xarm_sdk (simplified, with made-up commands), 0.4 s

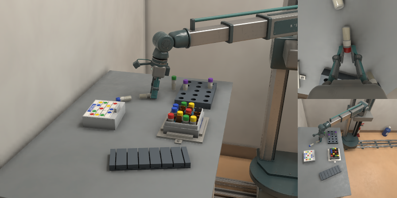R 490 -686 19, 6 -15 -99, -94 -35 0, 19. Base. Camera 1861 -372 635, -88 -22 -41, -24 97 0
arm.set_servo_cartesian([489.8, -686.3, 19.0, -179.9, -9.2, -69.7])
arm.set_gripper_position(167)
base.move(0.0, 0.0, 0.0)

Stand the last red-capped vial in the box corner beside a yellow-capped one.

arm.set_servo_cartesian([492.0, -675.6, 67.0, -181.5, -10.1, -66.4])
arm.set_gripper_position(116)
base.move(0.0, -0.2, 0.0)
